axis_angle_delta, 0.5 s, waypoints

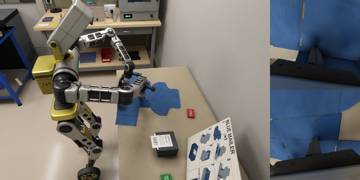R 490 -2 24, 4 21 -98, -13 -97 -21, 0. L 390 143 18, -21 2 -98, -27 -96 4, 0. Base. Camera 276 -885 945, 14 72 -68, 98 -19 0

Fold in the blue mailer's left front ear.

right position: 0.0 0.0 -1.0; rotation: -0.15 0.91 0.38 0.4; gripper: 0.0
left position: 4.6 4.0 -0.1; rotation: -0.95 -0.28 0.12 16.2; gripper: 0.5
